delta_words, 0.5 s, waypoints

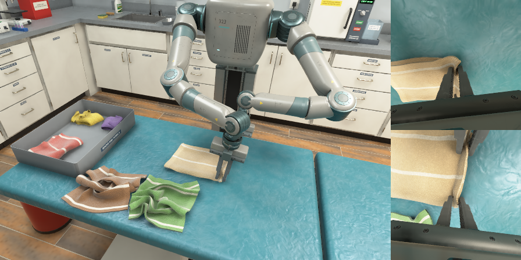R 119 708 725, -12 99 4, 94 12 -31, 18. L 161 705 842, -21 94 -26, 94 12 -32, 13. Base. Camera 724, 1 56 83, 100 -3 0

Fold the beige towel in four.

R left 1 down 4 tipaway 0 close 10 L down 4 tipaway 0 close 8 B500500500
